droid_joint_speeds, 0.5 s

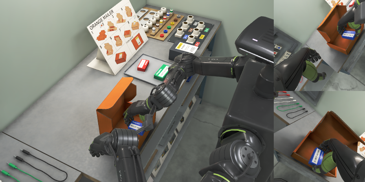R joints 68 12 -79 114 35 -105 87, 416 42 939, -1 0 -100, 100 3 -1, 60, tips 14 9 124, 21 84 126, 4 84 125, -12 81 121, -28 80 109. L joints 122 79 -117 131 78 -58 33, 401 260 1015, -1 1 -100, -92 40 2, 52, tips 15 -14 124, 21 -80 125, 4 -81 125, -13 -81 122, -27 -83 109. Torso joints 423. Base. Camera 74 696 1797, 34 -66 -67, -89 -46 0

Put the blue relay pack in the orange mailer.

[-0.07, -0.14, -0.16, -0.54, -0.15, 0.42, -0.10, 0.53, 0.000, 0.000, 0.000, 0.000, 0.000, 0.000, 0.000, 0.000, 0.000, 0.000, 0.000, 0.000, 0.000, 0.000, 0.000, 0.00, 0.00, 0.00, 0.01, -0.01, 0.00, 0.01, 0.46, 0.000, 0.000, 0.000, 0.000, 0.000, 0.000, 0.000, 0.000, 0.000, 0.000, 0.000, 0.000, 0.000, 0.000, 0.000, 0.002, 0.000, 0.000, 0.000]
